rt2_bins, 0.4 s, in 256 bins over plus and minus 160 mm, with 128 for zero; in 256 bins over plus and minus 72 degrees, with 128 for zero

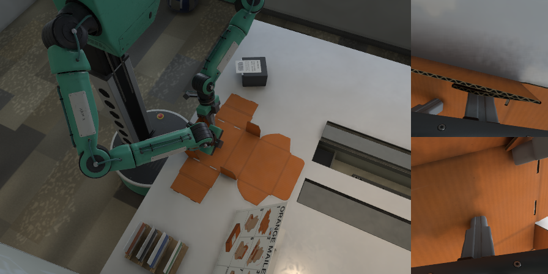R 535 -110 16, 15 43 -89, -1 90 44, 0. L 461 -38 21, 27 -17 -95, 5 98 -17, 0. Base. Camera 843 -705 1218, -27 43 -86, 87 49 -3

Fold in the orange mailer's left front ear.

0 128 128 128 128 128 128 254 134 129 140 127 141 128 255 128 128 128
